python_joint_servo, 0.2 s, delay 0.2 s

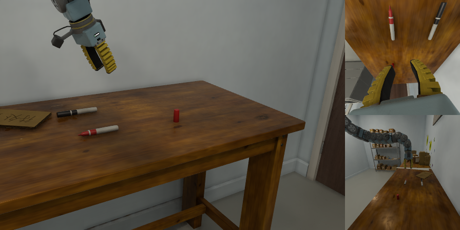R joints -54 21 28 4 -3 -30 76, 753 -10 188, 6 -43 -90, 96 26 -5, 42. Torso joints 350. Camera -146 342 414, 78 -52 -36, -54 -84 4
arm.servo_j([-0.947, 0.364, 0.492, 0.078, -0.052, -0.516, 1.326])
arm.gripper.move(0.042)
torso.move(0.350)

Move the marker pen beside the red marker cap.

arm.servo_j([-0.994, 0.360, 0.447, 0.093, -0.137, -0.567, 1.686])
